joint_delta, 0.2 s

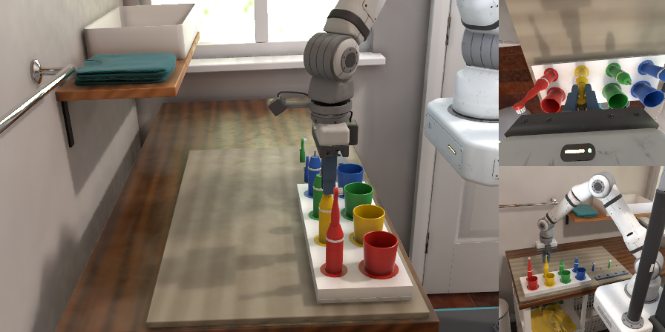R joints -40 35 102 0 43 41, 474 352 151, 1 0 -100, 0 -100 0, 13. Torso joints 564. Base. Camera 606 1225 570, 0 -92 -40, -100 1 -4

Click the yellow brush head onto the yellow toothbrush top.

R501503502500494499515 B500500500
